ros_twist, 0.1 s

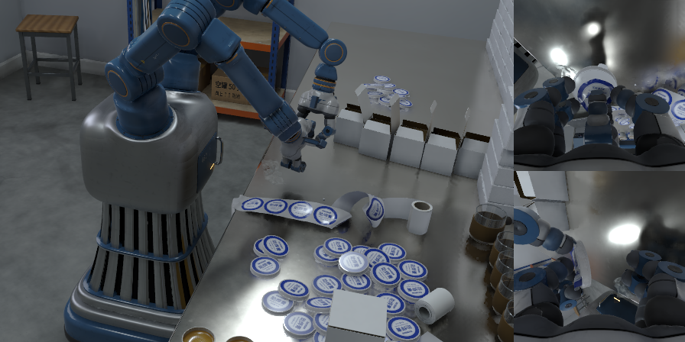R 472 -113 87, 22 70 -68, -22 -64 -73, 62, tips 0 -43 113, 15 41 114, -15 41 114. L 487 -76 118, -10 -29 -95, 95 -31 0, 41, tips 0 26 116, 17 -38 118, -17 -38 118. Camera 639 -1519 803, -17 85 -49, 97 23 6

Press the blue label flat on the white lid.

right_twist: {linear: {x: -0.001, y: -0.006, z: -0.010}, angular: {x: 0.00, y: 0.00, z: 0.00}}
right_gripper: {position: 0.062}
right_thumb: {thumb_x: 0.000, thumb_y: 0.000, thumb_z: 0.000}
right_index: {index_x: 0.000, index_y: 0.000, index_z: 0.000}
right_middle: {middle_x: 0.000, middle_y: 0.000, middle_z: 0.000}
left_twist: {linear: {x: 0.000, y: 0.000, z: 0.000}, angular: {x: 0.00, y: 0.00, z: 0.00}}
left_gripper: {position: 0.027}
left_thumb: {thumb_x: 0.000, thumb_y: 0.000, thumb_z: 0.000}
left_index: {index_x: 0.000, index_y: 0.000, index_z: 0.000}
left_middle: {middle_x: 0.000, middle_y: 0.000, middle_z: 0.000}
